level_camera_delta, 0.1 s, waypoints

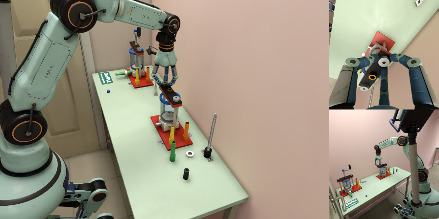R 18 531 898, 0 100 0, 92 0 38, 31, tips 0 -23 146, 20 12 147, -20 12 147. Base. Camera 741, 2 60 80, 100 -3 0

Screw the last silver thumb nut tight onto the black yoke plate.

R499500500500445500501t500500500i500500500m501500500 B500500500
